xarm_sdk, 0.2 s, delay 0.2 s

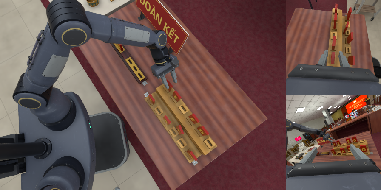R 337 -241 300, 65 75 -7, 68 -62 -39, 110. L 587 148 162, 22 -58 -79, -94 -35 0, 36. Camera 427 -73 894, 3 26 -97, 97 -23 -3
right.set_servo_cartesian([337.2, -240.6, 300.1, -99.8, -66.8, -31.8])
right.set_gripper_position(850)
left.set_servo_cartesian([587.5, 147.8, 162.0, -180.0, -38.2, -69.3])
left.set_gripper_position(278)

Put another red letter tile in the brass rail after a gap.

right.set_servo_cartesian([337.4, -240.6, 300.2, -100.0, -66.8, -31.6])
left.set_servo_cartesian([585.8, 148.6, 134.2, -180.0, -38.2, -69.3])
